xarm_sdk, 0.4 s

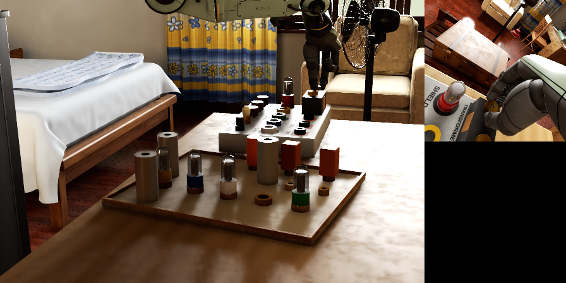R 683 356 113, 0 0 -100, 11 99 0, 19, tips 20 37 148, 31 75 150, 8 74 149, -13 48 79. Camera 911 -1252 433, -29 91 -28, 95 30 -2
arm.set_servo_cartesian([682.7, 355.6, 112.9, 179.8, 0.1, 173.5])
arm.set_gripper_position(138)
arm.move_thumb(19.5, 36.7, 148.2)
arm.move_index(30.8, 74.8, 150.2)
arm.move_middle(8.2, 74.2, 149.2)
arm.move_ring(-13.3, 48.3, 78.9)

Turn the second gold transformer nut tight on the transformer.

arm.set_servo_cartesian([681.2, 354.6, 113.3, 179.9, -0.1, 145.9])
arm.set_gripper_position(6)
arm.move_thumb(20.9, 51.6, 143.5)
arm.move_index(29.0, 65.8, 146.8)
arm.move_middle(7.3, 68.2, 146.6)
arm.move_ring(-13.3, 48.5, 73.3)
